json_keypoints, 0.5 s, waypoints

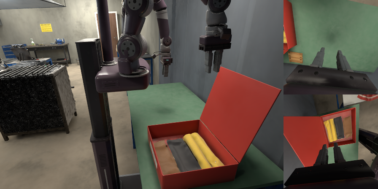R 359 -302 467, 4 1 -100, -100 1 -4, 22. L 307 206 307, -1 1 -100, 0 100 1, 40. Base. Camera 29 -865 631, 9 91 -40, 99 -12 -4
{"right": {"points": [353.7, -302.4, 586.4, 380.0, -301.8, 467.5, 338.1, -301.5, 465.6]}, "left": {"points": [308.8, 205.5, 426.6, 307.2, 236.6, 306.8, 306.9, 176.2, 306.4]}, "base": [0.0, 0.0, 0.000]}

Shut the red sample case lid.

{"right": {"points": [346.2, -304.6, 587.9, 373.1, -303.8, 469.1, 331.1, -303.5, 467.0]}, "left": {"points": [302.3, 203.6, 428.6, 301.1, 234.9, 308.9, 300.9, 174.5, 308.4]}, "base": [13.2, 2.1, -0.002]}
